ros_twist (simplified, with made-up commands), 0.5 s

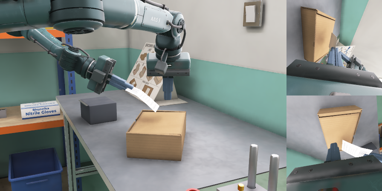R 595 -301 169, 24 28 -93, -77 64 -1, 0. L 564 -154 170, 60 -68 -42, 28 -31 91, 0. Base. Camera 39 -926 358, 59 78 -22, 80 -60 -1

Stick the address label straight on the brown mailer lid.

right_twist: {linear: {x: 0.045, y: 0.032, z: -0.026}, angular: {x: 0.00, y: 0.00, z: 0.02}}
right_gripper: {position: 0.000}
left_twist: {linear: {x: 0.013, y: -0.089, z: -0.041}, angular: {x: -0.11, y: -0.11, z: 0.01}}
left_gripper: {position: 0.000}
cmd_vel: {linear: {x: 0.000, y: 0.000}, angular: {z: 0.000}}
